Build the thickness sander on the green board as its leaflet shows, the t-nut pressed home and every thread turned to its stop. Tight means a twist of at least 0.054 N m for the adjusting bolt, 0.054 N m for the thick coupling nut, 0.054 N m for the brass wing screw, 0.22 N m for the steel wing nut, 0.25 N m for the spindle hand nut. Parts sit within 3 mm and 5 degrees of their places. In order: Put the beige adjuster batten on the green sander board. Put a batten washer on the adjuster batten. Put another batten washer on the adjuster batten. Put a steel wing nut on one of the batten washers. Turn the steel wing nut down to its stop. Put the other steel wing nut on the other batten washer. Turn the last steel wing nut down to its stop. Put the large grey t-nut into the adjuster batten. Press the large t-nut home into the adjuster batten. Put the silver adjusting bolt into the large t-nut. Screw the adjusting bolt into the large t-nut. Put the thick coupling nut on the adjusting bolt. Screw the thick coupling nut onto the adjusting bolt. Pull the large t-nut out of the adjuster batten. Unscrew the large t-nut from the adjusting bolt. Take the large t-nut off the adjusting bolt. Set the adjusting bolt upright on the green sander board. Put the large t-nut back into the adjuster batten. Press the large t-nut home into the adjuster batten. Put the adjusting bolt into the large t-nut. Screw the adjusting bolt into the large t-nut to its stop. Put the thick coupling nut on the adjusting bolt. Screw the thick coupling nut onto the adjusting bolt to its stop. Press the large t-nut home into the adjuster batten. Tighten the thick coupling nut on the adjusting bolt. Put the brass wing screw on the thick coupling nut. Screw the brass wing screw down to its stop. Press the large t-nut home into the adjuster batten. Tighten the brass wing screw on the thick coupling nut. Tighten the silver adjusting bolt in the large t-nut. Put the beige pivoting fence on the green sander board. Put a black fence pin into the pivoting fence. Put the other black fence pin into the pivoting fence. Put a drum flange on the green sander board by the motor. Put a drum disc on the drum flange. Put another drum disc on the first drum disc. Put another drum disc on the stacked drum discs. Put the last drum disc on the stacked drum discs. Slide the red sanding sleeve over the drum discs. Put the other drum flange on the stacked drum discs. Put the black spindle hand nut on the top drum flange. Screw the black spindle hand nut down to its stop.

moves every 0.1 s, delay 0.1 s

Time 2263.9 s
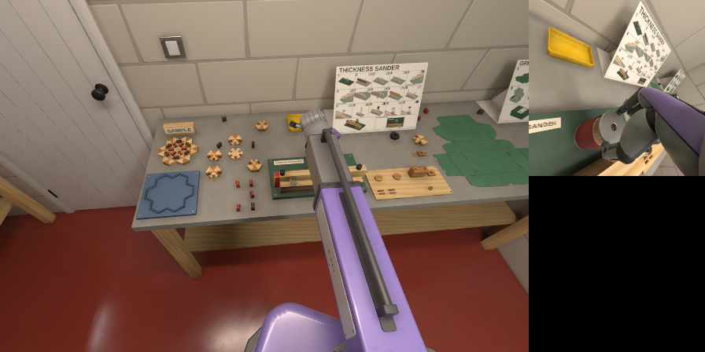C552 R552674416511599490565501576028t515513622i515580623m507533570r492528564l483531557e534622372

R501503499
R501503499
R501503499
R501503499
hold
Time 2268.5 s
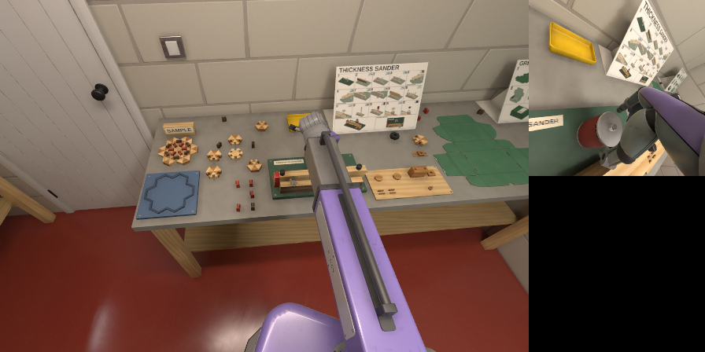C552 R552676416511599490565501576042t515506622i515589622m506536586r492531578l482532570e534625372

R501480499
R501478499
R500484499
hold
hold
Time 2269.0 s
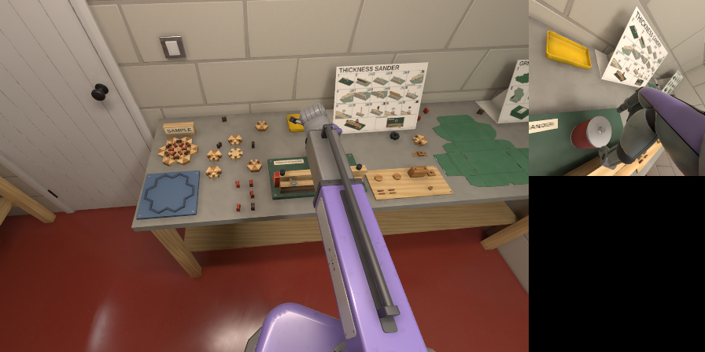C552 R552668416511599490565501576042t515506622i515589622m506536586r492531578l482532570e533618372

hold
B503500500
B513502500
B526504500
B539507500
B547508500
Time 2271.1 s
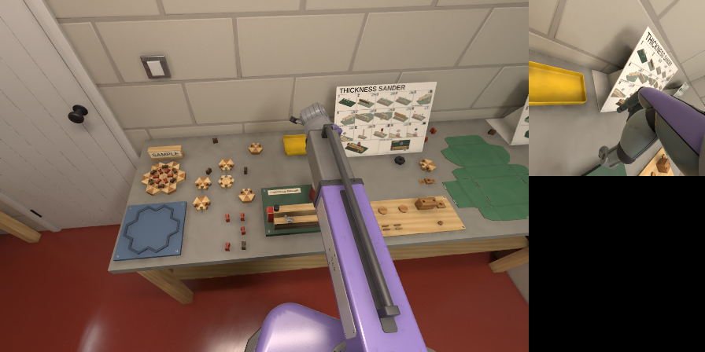C552 R554669416511599490564501576042t515506622i515589622m506536586r492531578l482532570e535618372

R554509505503498503500i500494500
R556510506
R557511505502499502500t500502500
R557511505502499502500
R558510505503498502500t500502500
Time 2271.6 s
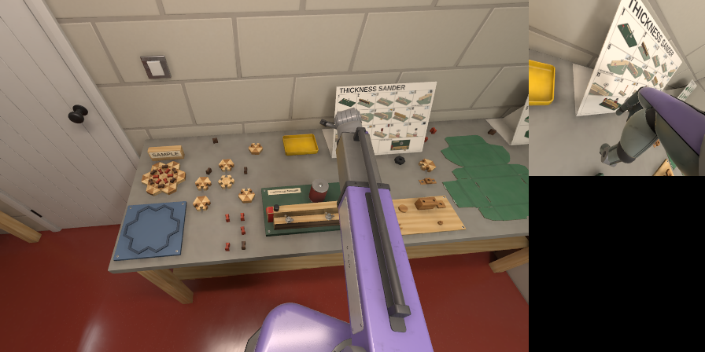C552 R580674419507600493562501578034t515510622i515582622m506536586r492531578l482532570e559622373

R557510505t500503500
R557511505502499501500t500501500i500496501
R556512505502499501500t500502500i500499500
R556512505502499502500
R556513505502499501500
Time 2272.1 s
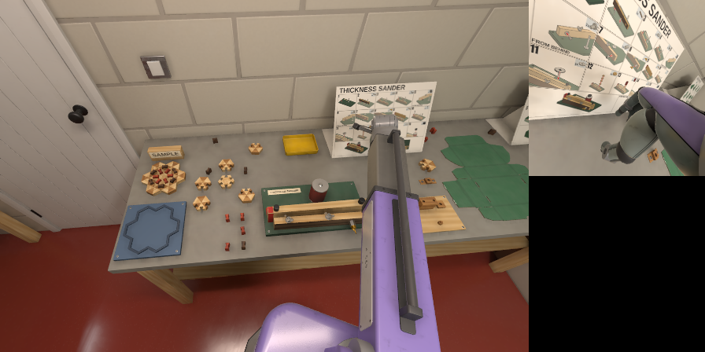C552 R608680423503600496560501580030t515513622i515580623m506536586r492531578l482532570e585628376

R556513505502499501500
R556515505502499501500
R553517504502499502500
R542521503
R529522502
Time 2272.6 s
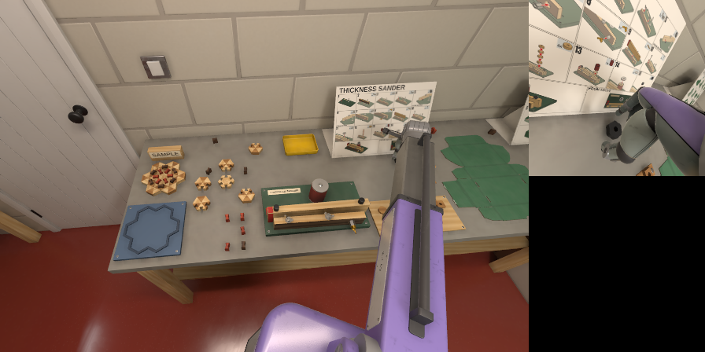C552 R636688426500600499558501581030t515514622i515581623m506536586r492531578l482532570e611635379

R515515501501500500500
R505505499
hold
hold
hold
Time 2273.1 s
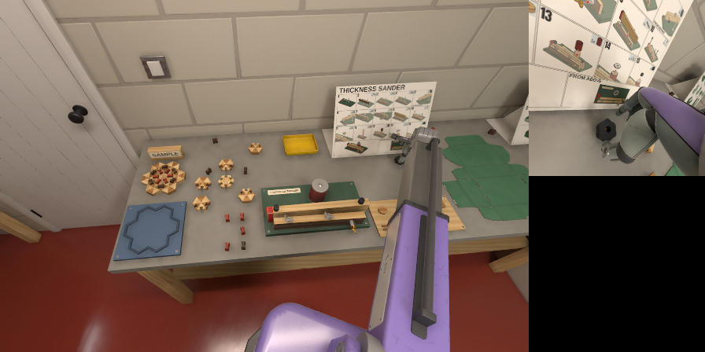C552 R644695426499600500558500581030t515514622i515581623m506536586r492531578l482532570e619641379

hold
hold
hold
R499498500
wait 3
R500503499
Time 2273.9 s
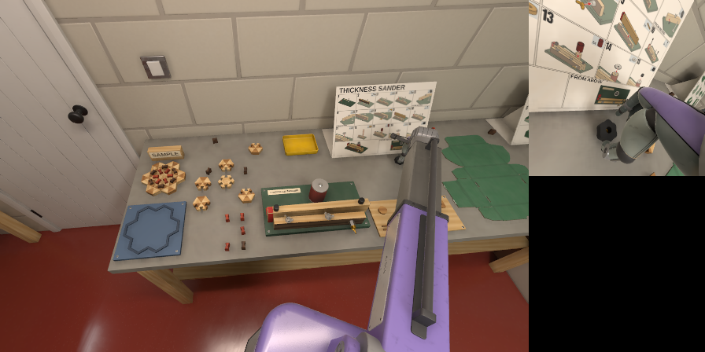C552 R643695427500600500558500581030t515514622i515581623m506536586r492531578l482532570e619641380

R500507499500499499500
R501510499
R501510498500499500500
R501509498
R500506499
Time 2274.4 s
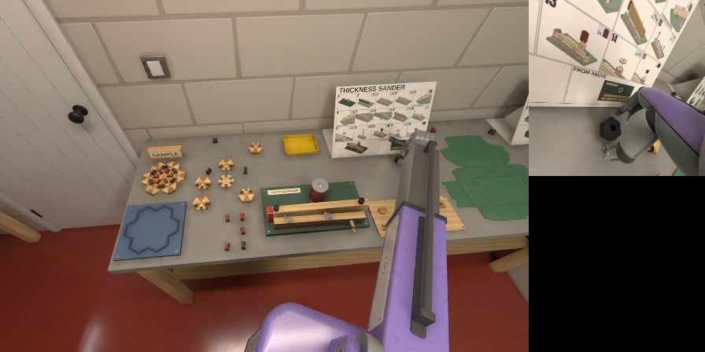C552 R644699426500600500557500582030t515514622i515581623m506536586r492531578l482532570e619644380

R500503500
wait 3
Rt500502500i500501500
Rt500503500i500499500
Rt500503500
Rt500503500
Ri500498500
hold
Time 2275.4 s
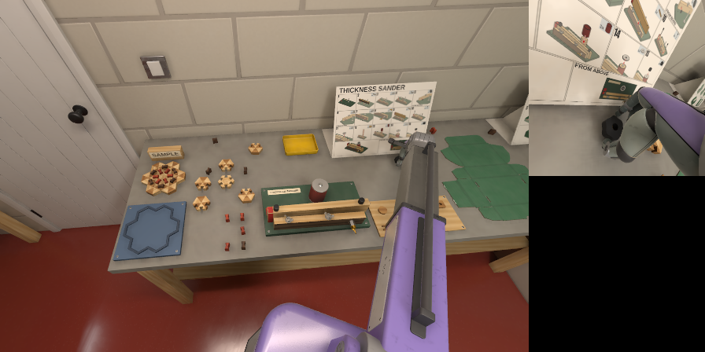C552 R644701427500600500557500582025t515518622i515579623m506536586r492531578l482532570e619646380

Rt500501500
Rt500502500i500499500
Ri500499500
Rt500502500
Rt500503500
Rt500503500i500499500
Rt500504500
Rt500504500i500504500
Rt500504500
Rt500504500i500504500
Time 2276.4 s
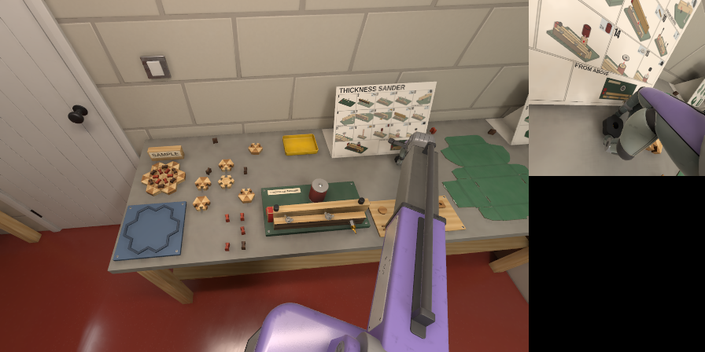C552 R644701427500600500557500582019t515523622i515578623m506536586r492531578l482532570e619646380

Rt500504500i500504500
Rt500504500
Rt500504500
Rt500504500
hold
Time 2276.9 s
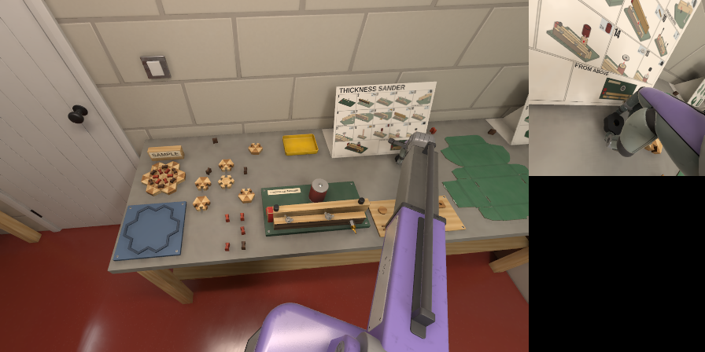C552 R644701427500600500557500582016t515529622i515584623m506536586r492531578l482532570e619646380

Rt500503500
Rt500503500
Rt500503500
Rt500503500
Rt500504500
Rt500502498i500497500
Rt501510495i501486500m500499497r500499497l501500498
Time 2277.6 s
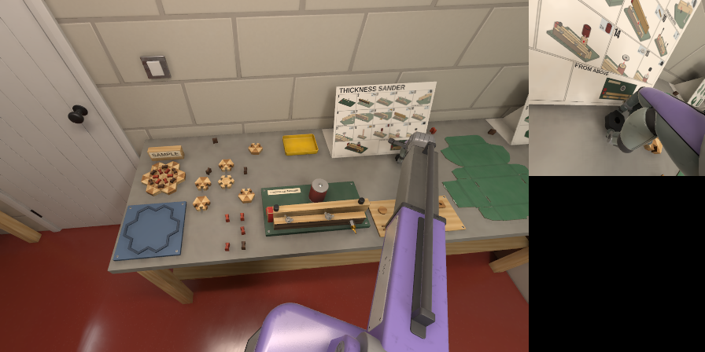C552 R644701427500600500557500582011t515534622i515585623m506536586r492531578l482532570e619646380

Rt502518491i501477499m500498496r500499496l501499496
Rt503522490i502476498m500498496r500499496l502499496
Rt503523491i502476498m500498496r500499496l502499496
Ri502477498m500498496r500499496l501500496
Rm500499496r500499496l501499496
